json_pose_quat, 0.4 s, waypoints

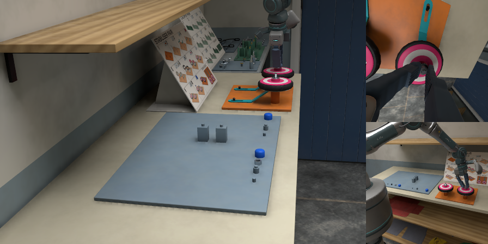R 245 -687 118, -12 -23 -97, -41 -87 26, 15. Base. Camera 818 1022 536, -10 -93 -34, -99 13 -5
{"arm": {"position": [0.245, -0.687, 0.118], "rotation": [0.125, 0.968, -0.217, -0.031], "gripper": 0.015}, "base": [0.000, 0.000, 0.000]}

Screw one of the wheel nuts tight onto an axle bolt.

{"arm": {"position": [0.246, -0.687, 0.118], "rotation": [0.124, 0.968, -0.216, -0.033], "gripper": 0.030}}
